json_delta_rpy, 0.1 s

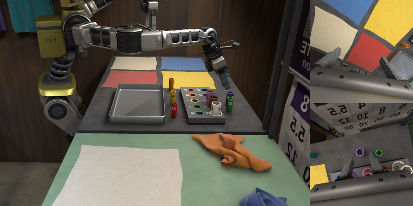R 582 -475 99, 42 -11 -90, -26 -97 0, 44. L 403 7 243, 0 0 -100, 0 -100 0, 110. Base. Camera 15 -1429 507, 25 87 -42, 96 -27 1

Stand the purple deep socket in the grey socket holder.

{"right": {"position": {"x": 8.9, "y": -1.1, "z": -6.9}, "rotation": {"roll": 0.4, "pitch": 1.7, "yaw": 0.2}}}
